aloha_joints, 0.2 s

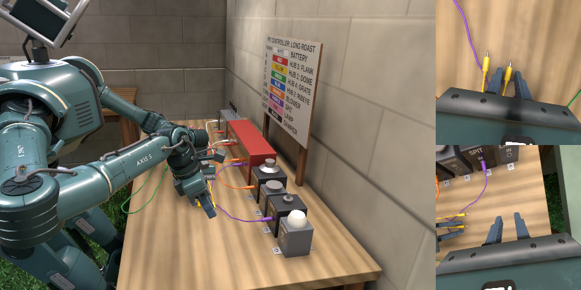R joints 70 73 -74 123 65 -75 51, 449 -301 138, 41 1 -91, 2 -100 0, 26. L joints 53 6 -66 80 61 -81 -33, 445 -91 17, -3 -36 -93, -99 10 -1, 26. Torso joints 402. Base. Camera 357 -909 579, 17 90 -40, 98 -18 1
[0.923, 0.104, -1.157, 1.400, 1.063, -1.416, -0.575, 0.24, 1.229, 1.269, -1.293, 2.154, 1.138, -1.312, 0.890, 0.23, 0.402, 0.000, 0.000, 0.000]

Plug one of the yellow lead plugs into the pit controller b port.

[0.922, 0.112, -1.154, 1.407, 1.065, -1.418, -0.577, 0.24, 1.229, 1.270, -1.293, 2.154, 1.138, -1.312, 0.890, 0.23, 0.402, 0.000, 0.000, 0.000]
